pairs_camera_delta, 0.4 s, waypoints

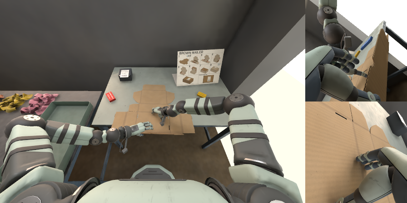R 35 113 763, -2 60 80, -70 -57 42, 81, tips 13 -11 103, 18 89 104, 2 96 104, -11 90 102. L -35 182 622, 47 35 81, -78 59 20, 64, tips 14 1 105, 18 -76 105, 4 -77 105, -11 -77 102. Base. Head 0 52. Camera 1463, 0 -61 -79

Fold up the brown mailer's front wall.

R: position x=+3 y=+8 z=+6 rotation rx=-0.5 ry=+0.0 rz=-0.4 grip=-5 thumb thumb_x=+0 thumb_y=+8 thumb_z=+2 index index_x=+0 index_y=+1 index_z=+0 middle middle_x=+2 middle_y=-10 middle_z=+2 | L: position x=+2 y=-42 z=+31 rotation rx=-2.1 ry=-3.1 rz=+2.8 grip=-18 thumb thumb_x=-4 thumb_y=-8 thumb_z=+0 index index_x=+0 index_y=+0 index_z=+0 middle middle_x=+0 middle_y=+0 middle_z=+0 | base forward=+0 left=+0 turn_left=+0.0
